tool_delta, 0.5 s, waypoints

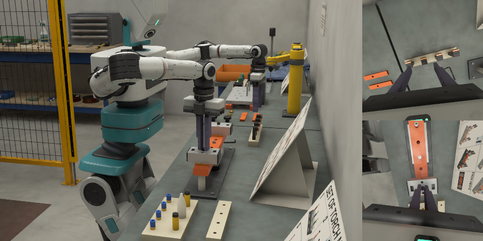R 69 495 1381, 0 100 0, 88 0 -47, 11. L 346 512 1956, 0 100 0, -35 0 -94, 75. Base. Camera 649, 0 28 96, 100 1 0

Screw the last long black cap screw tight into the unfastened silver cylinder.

R500500499500500626489 L500500500 B500500500
